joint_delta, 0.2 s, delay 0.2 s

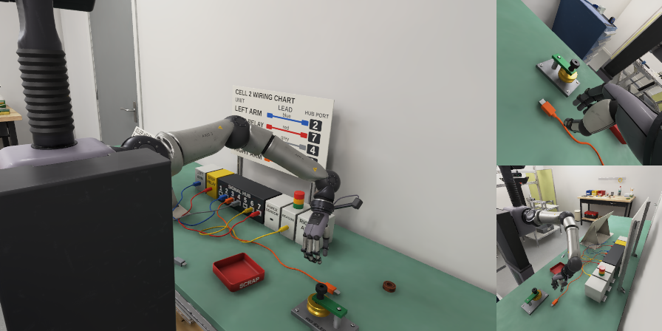R joints 131 75 -95 70 30 -76 141, -142 -550 85, -21 -8 -97, -15 99 -5, 26, tips 12 20 104, 18 59 105, 3 59 105, -11 59 102. Torso joints 822. Base. Camera -574 106 585, 71 -63 -32, -65 -76 4

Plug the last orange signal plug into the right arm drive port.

R491571477405522410543501t500500501i499500500m500501500r500500500 B500500500
